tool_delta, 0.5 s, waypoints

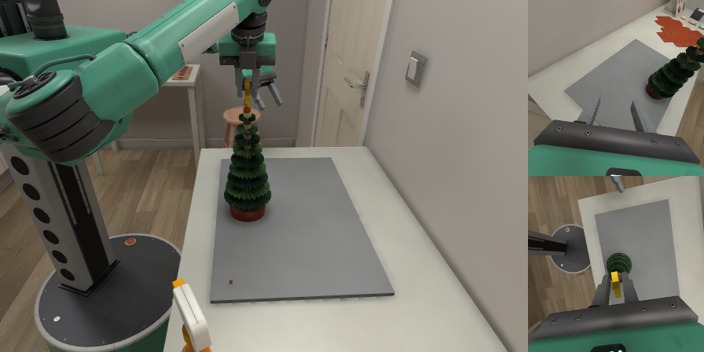R -31 244 721, -2 96 26, 100 0 7, 22. L 28 373 980, 45 64 -62, -80 0 -59, 57. Base. Camera 591, 1 55 84, 100 -2 0

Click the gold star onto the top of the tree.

R481500492500499500588 L500499500500500500553 B500500500
